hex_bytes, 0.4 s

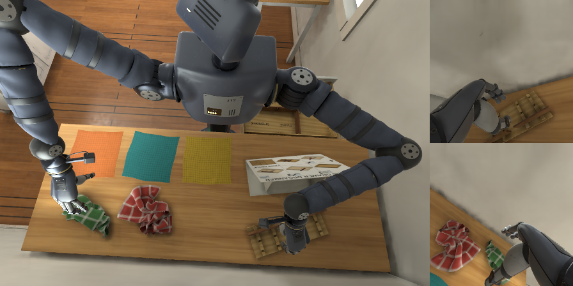R -430 705 45, 0 100 0, -6 0 -100, 96, tips 15 -12 123, 21 106 124, 4 106 125, -13 107 122, -28 104 102. L 256 778 -105, 0 100 0, -29 0 96, 34, tips 15 -22 124, 24 -71 125, 6 -71 125, -10 -40 66, -21 -39 60. Base. Camera 1202, 1 95 30, 100 -1 0

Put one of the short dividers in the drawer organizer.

8008008008008008000008008008008008008008008008008008008008008008008037F8C09800800800A36800800800800800800800800800800800800800800800800800800
